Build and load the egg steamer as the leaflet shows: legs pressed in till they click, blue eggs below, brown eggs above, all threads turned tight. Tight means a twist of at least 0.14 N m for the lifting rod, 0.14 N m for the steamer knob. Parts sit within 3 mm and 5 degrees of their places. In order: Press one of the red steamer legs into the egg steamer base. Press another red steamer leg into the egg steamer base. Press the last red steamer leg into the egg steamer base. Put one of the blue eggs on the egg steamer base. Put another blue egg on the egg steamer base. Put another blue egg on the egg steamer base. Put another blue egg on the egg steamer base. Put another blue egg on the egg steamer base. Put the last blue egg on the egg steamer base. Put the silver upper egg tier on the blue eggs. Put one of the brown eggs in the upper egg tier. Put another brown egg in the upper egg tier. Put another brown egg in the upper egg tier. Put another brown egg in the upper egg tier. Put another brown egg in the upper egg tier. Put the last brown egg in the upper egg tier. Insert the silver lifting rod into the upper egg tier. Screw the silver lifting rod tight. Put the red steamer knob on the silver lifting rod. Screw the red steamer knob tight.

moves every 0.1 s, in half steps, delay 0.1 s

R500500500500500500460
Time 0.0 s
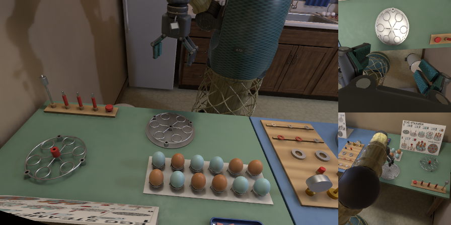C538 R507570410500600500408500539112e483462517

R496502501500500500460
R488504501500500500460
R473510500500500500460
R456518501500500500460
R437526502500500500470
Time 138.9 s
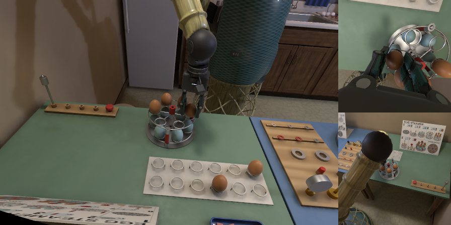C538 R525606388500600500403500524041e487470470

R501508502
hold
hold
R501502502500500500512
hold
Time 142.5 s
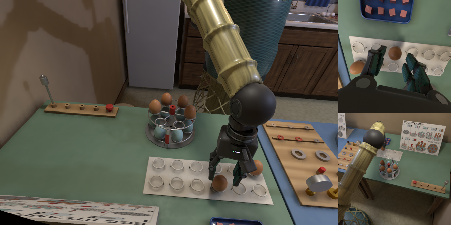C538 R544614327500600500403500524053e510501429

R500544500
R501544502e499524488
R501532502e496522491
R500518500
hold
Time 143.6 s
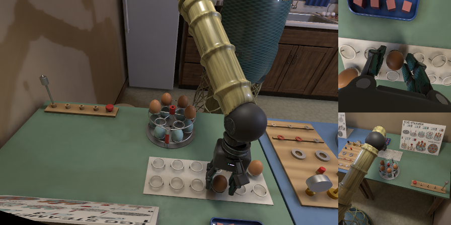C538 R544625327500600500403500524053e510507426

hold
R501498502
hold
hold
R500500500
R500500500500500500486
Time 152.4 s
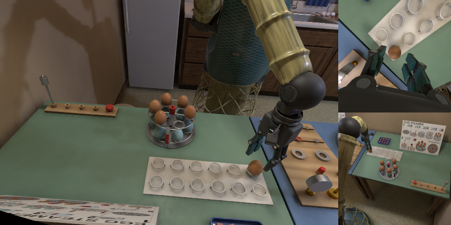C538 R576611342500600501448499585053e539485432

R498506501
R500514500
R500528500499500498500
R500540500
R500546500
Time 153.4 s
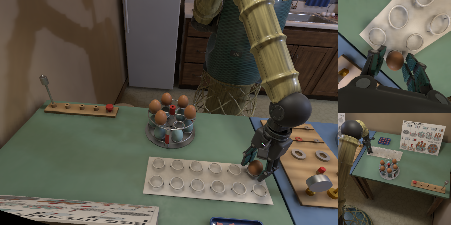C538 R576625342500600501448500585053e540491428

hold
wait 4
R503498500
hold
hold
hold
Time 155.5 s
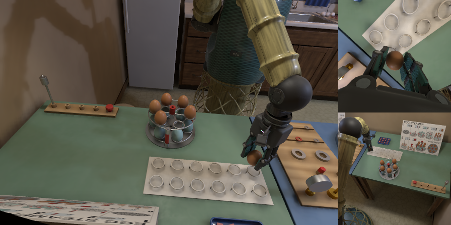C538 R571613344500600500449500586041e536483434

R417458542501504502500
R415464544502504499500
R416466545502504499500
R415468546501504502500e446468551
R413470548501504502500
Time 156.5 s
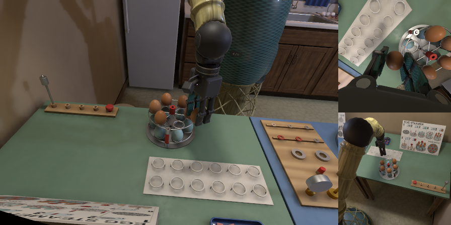C538 R526594368500600500456500590041e506464463

R456484525e477490530
R475490516e489494518
R487494510e496496511
R495498504e498498504
hold
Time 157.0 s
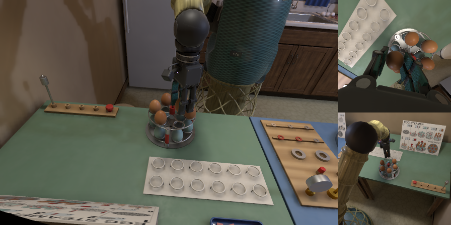C538 R515591375501600500457500590041e500462470

hold
hold
R500506500
R500516500501502502500
R502530499
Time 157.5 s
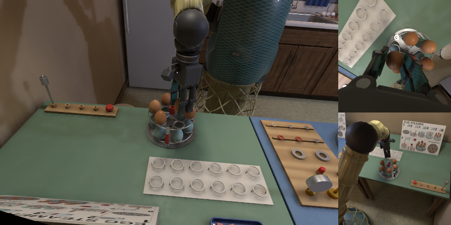C538 R515591375500600500457500590041e500462470

R504542499501500502500
R503548500e500520473
R500548500e496522475
R500538500e498516481
R501528502e499512486
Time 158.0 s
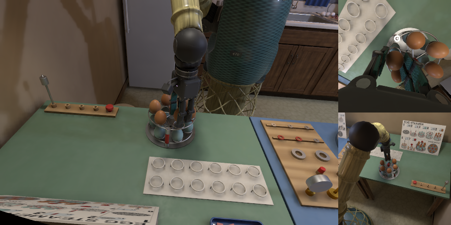C538 R515603375499600502458498591041e501466464

R501518502e500508490
R500514500e501506492
R500508500e499504496
hold
hold
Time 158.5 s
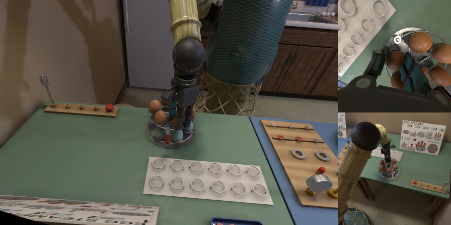C538 R515608375499600501458499591041e501468461

R500500500
hold
hold
hold
R502500499500500500512
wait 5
R500496500
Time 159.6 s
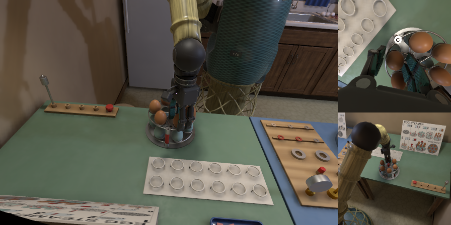C538 R515608375499600501458498591053e501468461

R501488502
R500474503
R497452502
R488438501
R474440505e479482538
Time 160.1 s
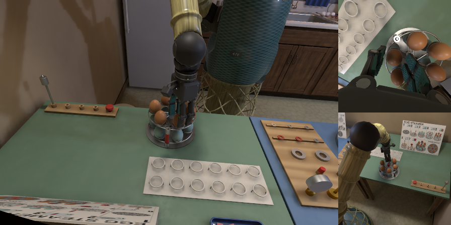C538 R514602375499600501458499591053e501465464

R450450510500496500489
R423464518502490499500
R405474524502486499500
R396484525500482500500e430514550
R393490528500476500500e426522551
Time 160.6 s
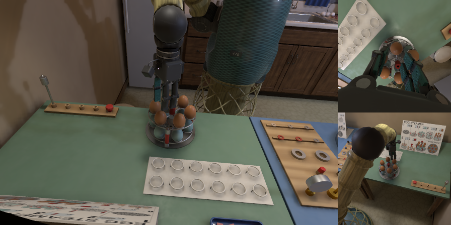C538 R498590379500600501452499588042e490463476

R393496530500472500500e426526551
R393498530500470500500e430528550
R394500529500468500500e433532548
R394500529500466500500e436534548
R394500532500466503500e439534548
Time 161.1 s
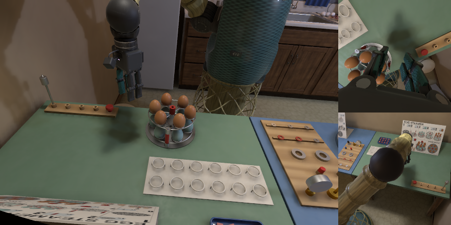C538 R469588386500600501430500572042e470471490

R394500532500468503500e442536549
R394500532500468500500e445540546
R395500534500468500500e451540544
R395500534500468503500e455538544
R395498534500468503500e456540541
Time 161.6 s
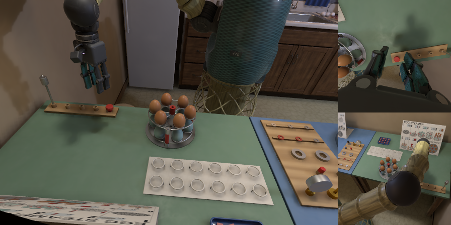C538 R439589395500600500412500547042e454481504

R395498534500468500500
R396500535500466500500
R396498535500466500500e467540532
R398496537500470503500e470540530
R398494537500472503500e473538528
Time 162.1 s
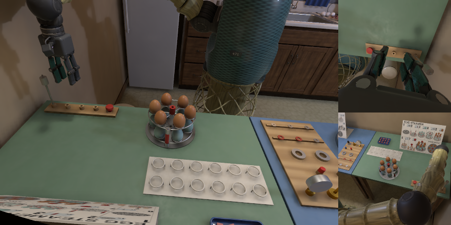C538 R410589405501600500401501517042e442493514

R406494535500476500500
R421492532500480500500
R441494524500484503500
R463496518500490503500
R480496510
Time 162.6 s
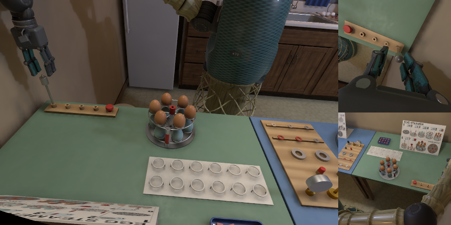C538 R386587414501600500400501495042e437501520

R492498503501498502500
hold
hold
hold
hold
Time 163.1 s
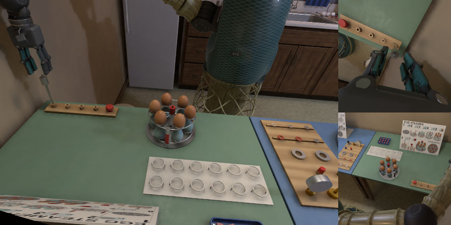C538 R383587415500600500400500493042e436502520

hold
R503496498
hold
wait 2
R501506502
R501514502
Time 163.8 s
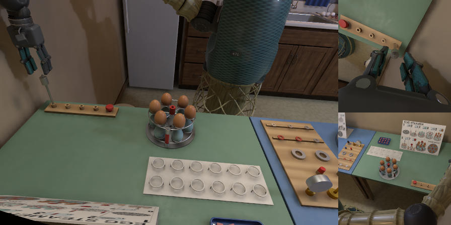C538 R383587415500600500400500493042e437501520

R502526499e493516500
R502534499
R501540502
R501538502
R503530500
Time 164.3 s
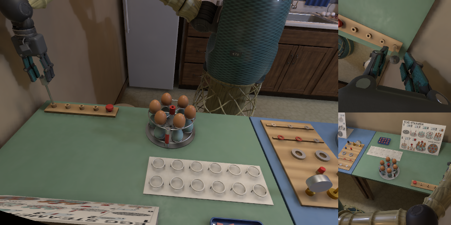C538 R383596415500600500400500493042e435505519

R503518500
hold
hold
hold
R502498499500500500460
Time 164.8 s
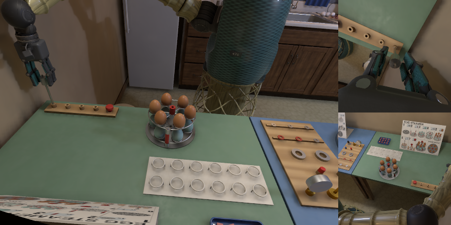C538 R384599415500600500400500493042e435506518

R502498499500500500460
R502498499500500500460
hold
hold
hold
R501494502
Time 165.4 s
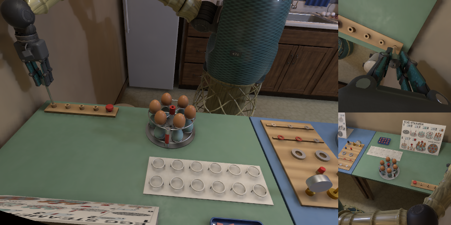C538 R383599415500600500400500493022e435506518

R501486502500498500500
R503470500500492500500
R506452498500482500500
R518442497500474500500e504488515
R534444495500468500500
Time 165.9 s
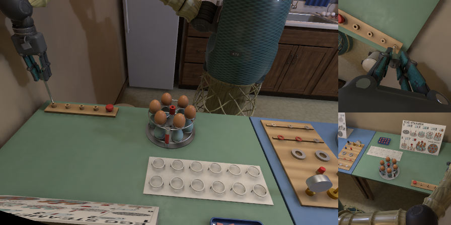C538 R384592415500600500401500483021e435504519

R556450491500466500500
R578454484500466500500
R594460482500466500500e511476514
R601466482502466499500e510480510
R601472482502466499500
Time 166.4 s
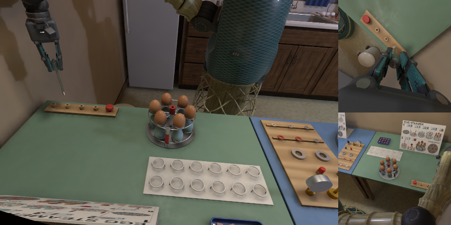C538 R403580412500600500412500453021e438498524

R601476482500466497500
R604474479499466498500
R604476479500466500500e511482494
R604478479500466500500e510486490
R603482478500466497500e514484485
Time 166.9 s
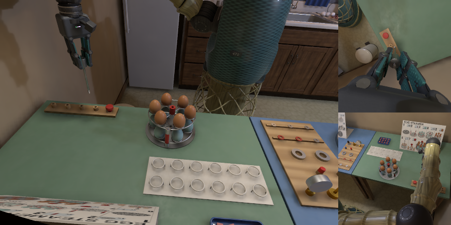C538 R431574407499600500431500427021e441492524

R603482478500466497500e514482479
R604482479500466497500e515482476
R604482479499466498500e516480475
R603484478499466498500e518482471
R603486478500466500500e519482466
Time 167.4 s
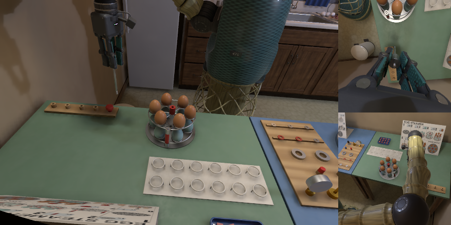C538 R459569401500600500458500409021e446487519

R605488476500466500500e521482462
R606488478500466497500e523482460
R604488479500466497500e523486458
R600490477499466498500e525486456
R599492476499466498500e527488452
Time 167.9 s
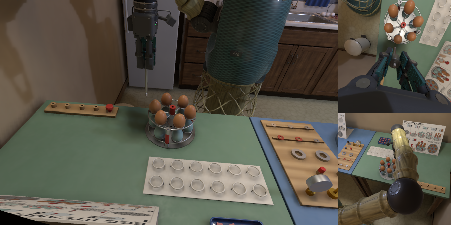C538 R487566395500600500490500401021e452481508

R592496479500466500500e524492452
R577498482500466500500
R555500486500472497500
R536502491500480497500
R518502494499488498500
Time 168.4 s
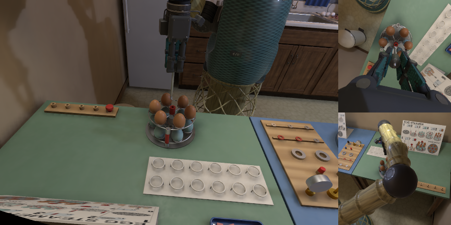C538 R507565391500600501519501402021e458479497

hold
hold
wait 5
R500500500
hold
hold
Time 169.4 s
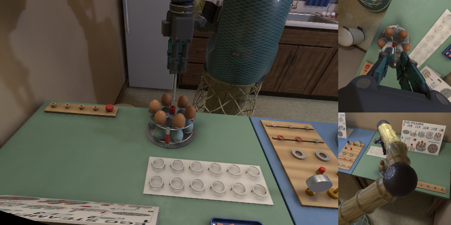C538 R509566390501600500522500403021e459479496

hold
R501504502
R501512502
R498520501
R498524501
R501524502
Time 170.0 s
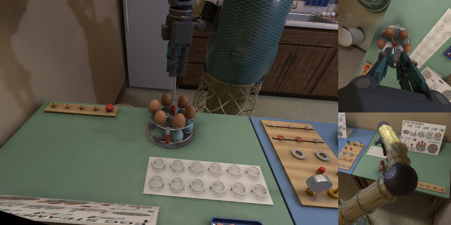C538 R508569390501600500522500403021e458480495

R503520500
R500516500
R500512500
R500506500
hold
